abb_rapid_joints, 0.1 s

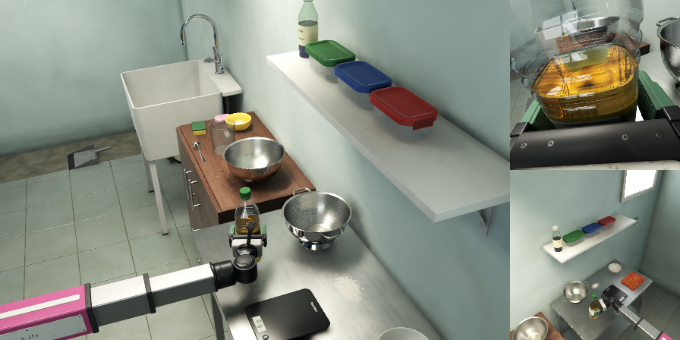R joints 2 90 148 169 90 -71 90, 863 139 105, 37 93 1, 93 -37 0, 94. Camera 471 -1266 1255, 25 81 -53, 94 -32 -6
MoveAbsJ [2.1,90.3,147.7,168.6,90.5,-70.6,90.1], vmax, fine, tool0;
g_MoveTo 93.9;

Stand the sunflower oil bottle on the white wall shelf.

MoveAbsJ [2.1,90.3,147.7,168.5,90.5,-70.6,90.1], vmax, fine, tool0;
g_MoveTo 94.0;
